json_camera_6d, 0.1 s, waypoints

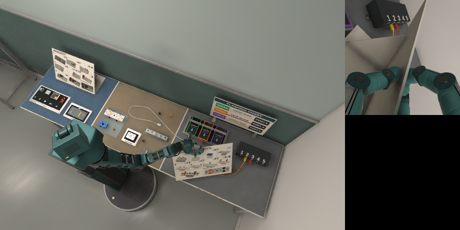R 201 240 1632, 90 29 33, 10 60 -79, 0, tips 0 -10 152, 5 3 149, -6 3 151. Base. Camera 1848, -3 -40 -91
{"arm": {"position": [0.201, 0.240, 1.632], "rotation": [0.424, -0.744, -0.516, 0.095, 0.603, -0.792], "gripper": 0.000, "thumb": [0.000, -0.010, 0.152], "index": [0.005, 0.003, 0.149], "middle": [-0.006, 0.003, 0.151]}, "base": [0.000, 0.000, 0.000]}

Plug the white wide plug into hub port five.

{"arm": {"position": [0.206, 0.257, 1.608], "rotation": [0.425, -0.742, -0.519, 0.092, 0.606, -0.790], "gripper": 0.037, "thumb": [0.000, 0.022, 0.129], "index": [-0.023, -0.013, 0.122], "middle": [0.028, -0.016, 0.118]}, "base": [-0.001, 0.000, -0.001]}
